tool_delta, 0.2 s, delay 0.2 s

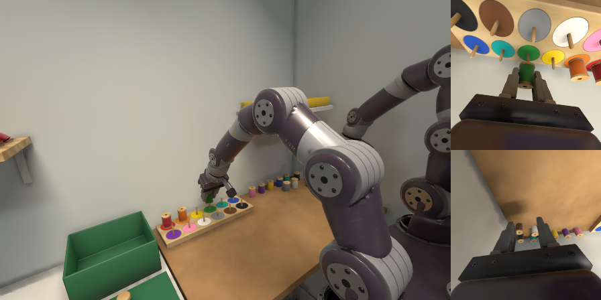R 414 312 781, -19 94 29, -82 1 -57, 44. L -88 365 726, -29 83 47, -85 0 -52, 30. Base. Camera 1246, -2 25 97, 100 7 0

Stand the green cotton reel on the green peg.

R500500500 L507500510500500500498 B500500500
